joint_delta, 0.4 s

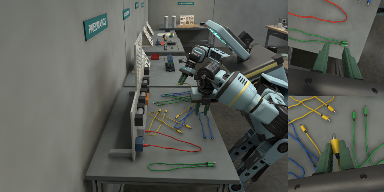R joints 135 69 -97 138 81 -65 40, 440 -217 179, 47 30 -83, 53 -85 0, 14. L joints 137 78 -79 103 115 -110 -53, 407 416 280, 2 -25 -97, -100 -5 -1, 26. Torso joints 408. Base. Camera 595 1331 761, 6 -91 -40, -100 -6 -2

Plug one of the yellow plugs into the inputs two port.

R399358461423275458800486 B500500500
